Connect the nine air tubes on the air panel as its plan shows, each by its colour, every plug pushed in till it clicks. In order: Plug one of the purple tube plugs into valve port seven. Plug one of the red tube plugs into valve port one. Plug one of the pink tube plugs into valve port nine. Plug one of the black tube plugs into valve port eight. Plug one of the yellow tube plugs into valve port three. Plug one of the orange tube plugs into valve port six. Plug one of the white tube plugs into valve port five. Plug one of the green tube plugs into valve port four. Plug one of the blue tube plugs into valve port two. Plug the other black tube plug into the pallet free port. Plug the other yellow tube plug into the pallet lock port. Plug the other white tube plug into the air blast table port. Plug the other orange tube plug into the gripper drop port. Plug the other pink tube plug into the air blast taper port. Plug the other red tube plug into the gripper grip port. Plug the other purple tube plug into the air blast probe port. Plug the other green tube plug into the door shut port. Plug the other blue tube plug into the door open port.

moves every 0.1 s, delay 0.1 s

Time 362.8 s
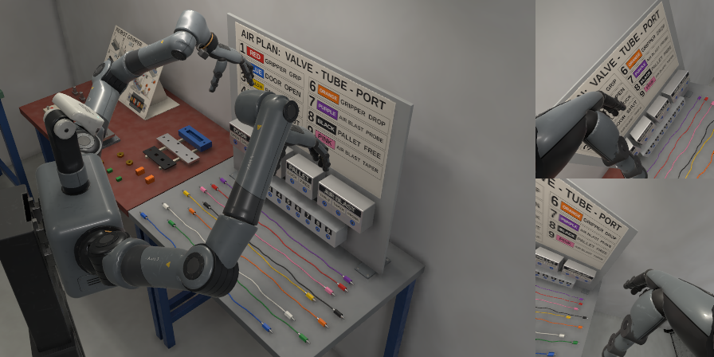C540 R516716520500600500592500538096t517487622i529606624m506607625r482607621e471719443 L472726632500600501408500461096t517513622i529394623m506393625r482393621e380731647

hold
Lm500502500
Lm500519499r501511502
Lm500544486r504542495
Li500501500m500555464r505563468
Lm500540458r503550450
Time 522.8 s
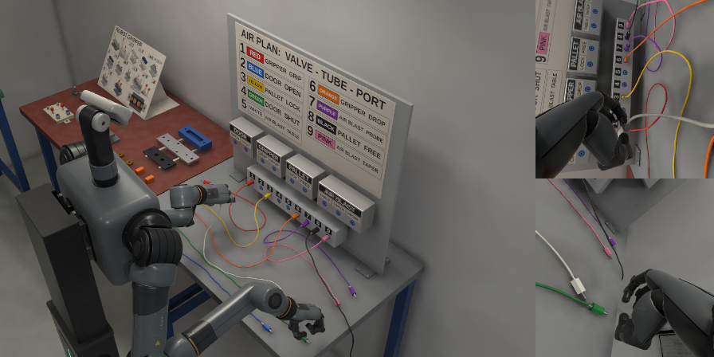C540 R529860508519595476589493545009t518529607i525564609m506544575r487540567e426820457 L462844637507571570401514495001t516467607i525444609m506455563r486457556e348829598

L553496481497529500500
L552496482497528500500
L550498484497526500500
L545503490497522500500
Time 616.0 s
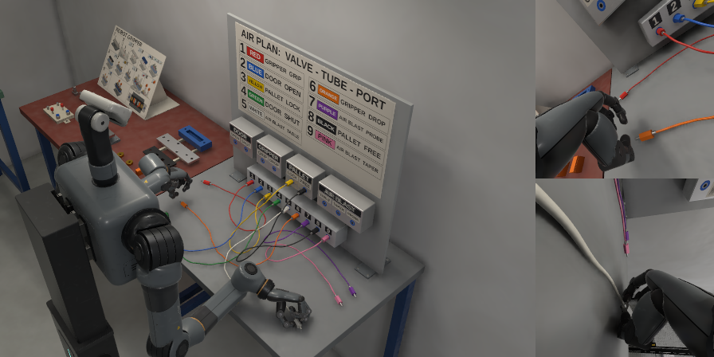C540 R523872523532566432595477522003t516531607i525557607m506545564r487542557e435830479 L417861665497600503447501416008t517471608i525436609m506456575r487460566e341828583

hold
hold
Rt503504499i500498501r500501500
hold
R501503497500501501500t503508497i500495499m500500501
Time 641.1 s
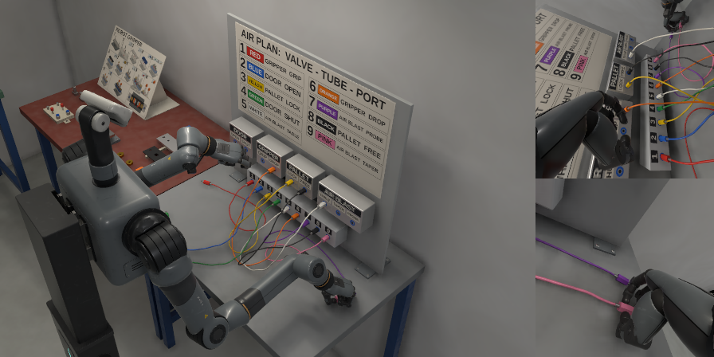C540 R556874546502600498599499514003t517532606i525559608m506544569r487540561e459828490 L472812647523582552403517515009t517471608i526436609m506456575r487460567e364824620

R500501501484488487500m500500497r500501497 L456515537489467503500
R500502501482487486500 L459518537489468503500
R500503501481487485500e504497489 L463521536489469502500
R500503500481487485500i500496498m500501498r500501499 L471527535490471499500
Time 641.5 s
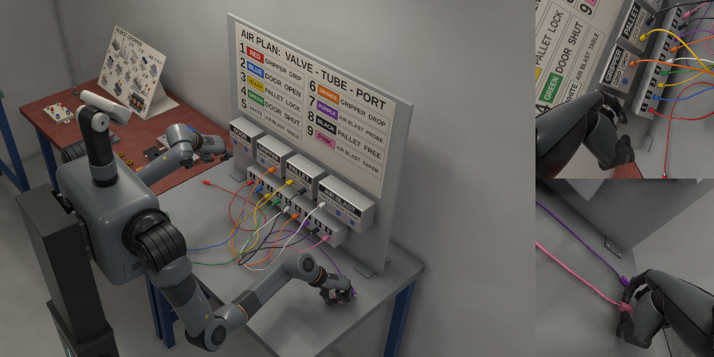C540 R556873547525593474593485534003t517533607i525559608m506544565r487541557e460828486 L450820664495592540409512461009t517471608i526436609m506456575r487460567e360827612

R500503500482487486500 L479535534490472496500
R500504500482488486500 L485542534490473494500
R500504499483488486500 L489545534491474493500
R500504499487490489500 L490547535491474492500
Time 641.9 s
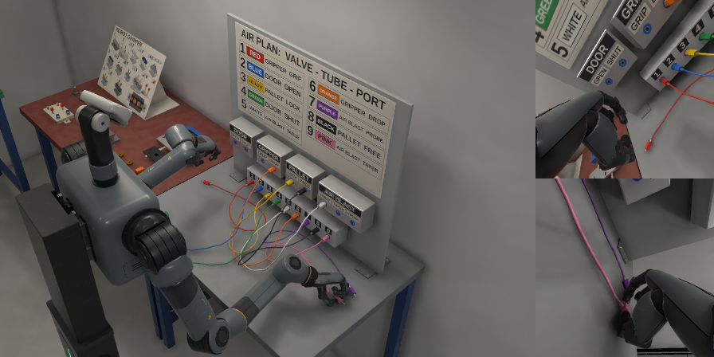C540 R557872546546579459582479553002t517533606i525559608m506545564r487542557e461827483 L441833676489597523429509430009t517471608i526436609m506456575r487460567e362829608

R500504499491493493500 L490548535491474492500
R500504499495496496500 L490545531491476493500e511500501
L491539527493480493500e503497509
L494527520495485495500e501497509
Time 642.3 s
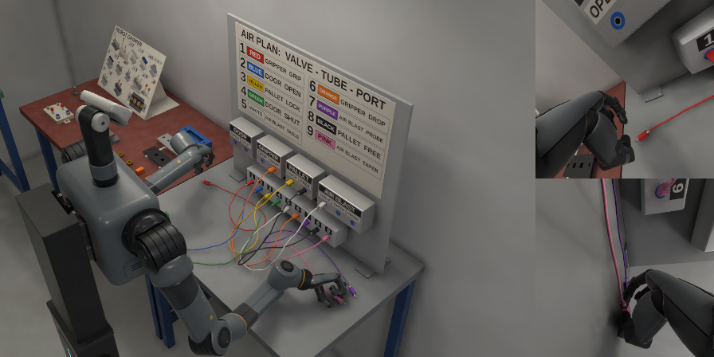C540 R557872546560566454573478564002t517533607i525558607m506545564r487542557e462826481 L437853690495600505461503408009t517471608i526436609m506456575r487460567e367830606

L496516512497491497500
L499507505499496499500
hold
hold
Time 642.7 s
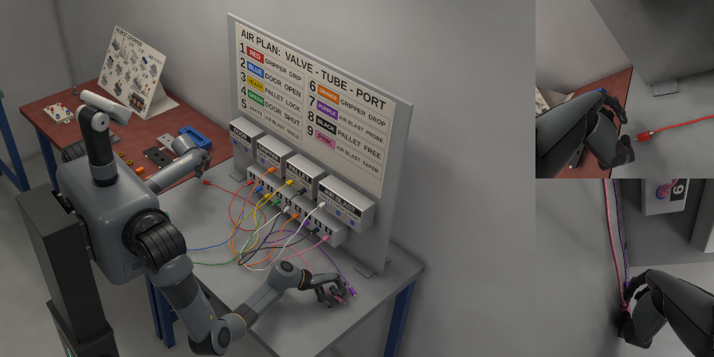C540 R557872546560566455573478564002t517533607i525558607m506545564r487542557e462826481 L435861696500600499476499403009t517471608i526436609m506456575r487460567e368829608

R501501498499500501500t502504498i500495499r500501500
R501496498499500502500t502509497i499491497m500500501r500500501
R500486499499498503500t502512495i499488495
R499473502499496504500t502510495i499490495r500501500 L500500500
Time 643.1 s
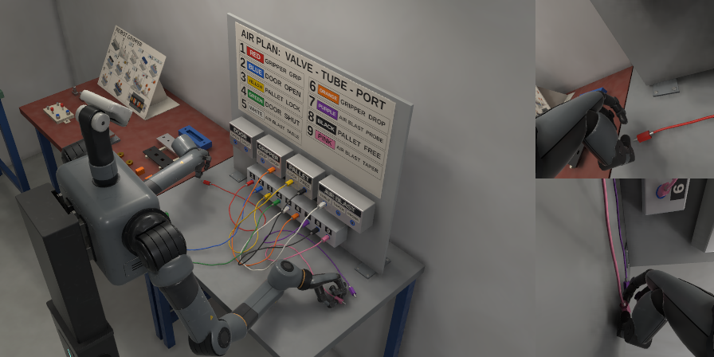C540 R557871546559567454573480565002t517533607i525558608m506545564r487542557e462825480 L435861696500600499476499403009t517471608i526436609m506456575r487460567e368829608

R495461504499491504500t503512495i499489494m500500499r500501499
R492453506500485504500e508488474
R490447507501480504500t503514494i499488493e513481466
R489443508501477504500i499487493e517474464
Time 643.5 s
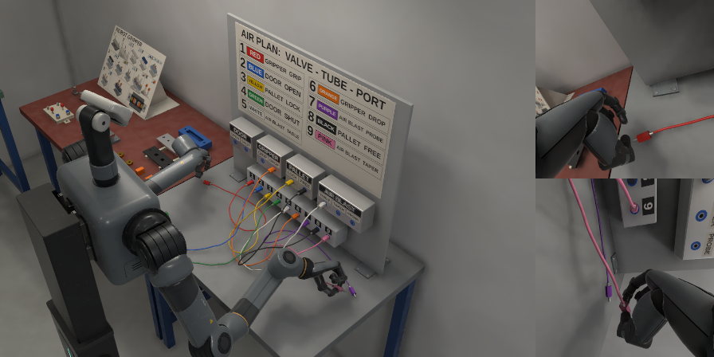C540 R554853548562570464562485577002t516533607i525557609m506545563r486543557e465820469 L435861696500600499476499403009t517471608i526436609m506456575r487460567e368829608

R488440509502475504500e521466464
R488439511502473504500
R487445515501472503500
R487454518501472502500
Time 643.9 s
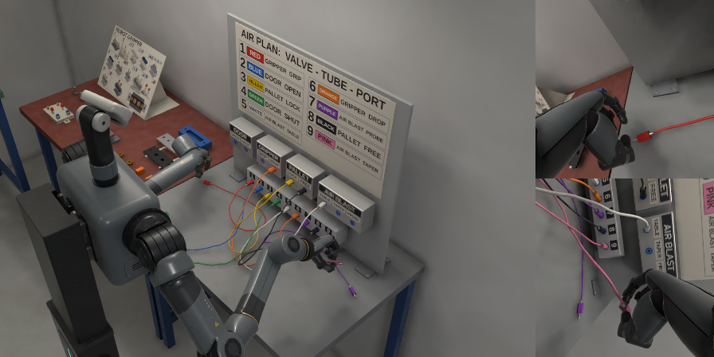C540 R549828554567574490529486595001t515534607i525557609m506545563r486543556e475803455 L435861696500600500476499403009t517471608i526436609m506456575r487460567e368829608

R489465523501472502500
R490474529501471502500
R491480533501469501500
R492485535501469501500
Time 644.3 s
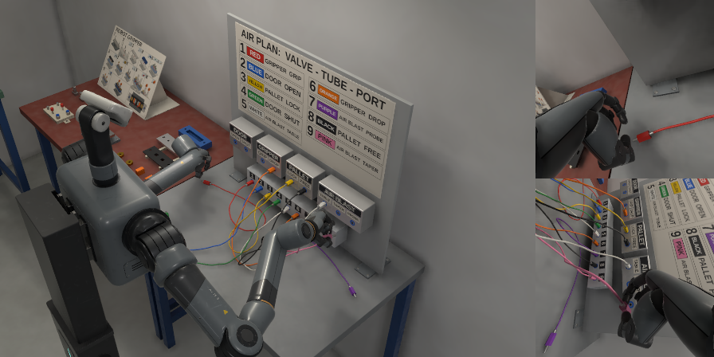C540 R543815566563576519487486598001t515534607i525557609m506545563r486543556e487782451 L435861696500600500476500403009t517471608i526436609m506456575r487460567e368829608

R497492531501475501500e526464517
R502499526501481500500
R506508522501487500500
R509515518501493501500t505513494i499487492
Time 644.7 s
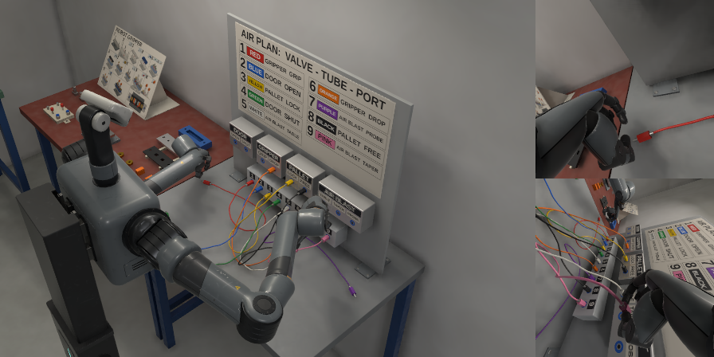C540 R542813578553576538457486589001t515534607i525557609m506545563r486543556e495773457 L435861696500600500476499403009t517471608i526436609m506456575r487460567e368829608

R509520514500497501500
R509519510
R507513506
R504508503
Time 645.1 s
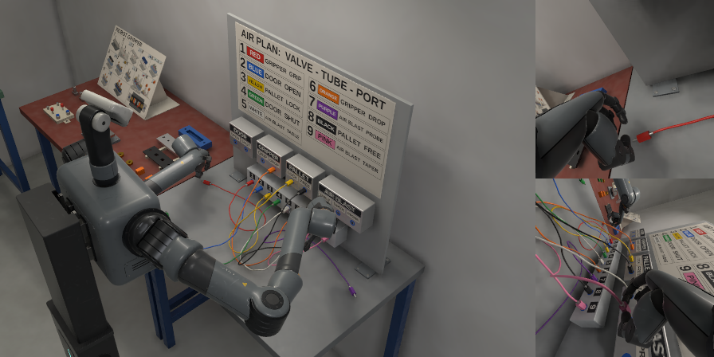C540 R546820584550576542451485586001t516533607i525557609m506545563r486543556e498778465 L435861696500600500476499403009t517471608i526436609m506456575r487460567e368829608

R502503502
hold
hold
hold
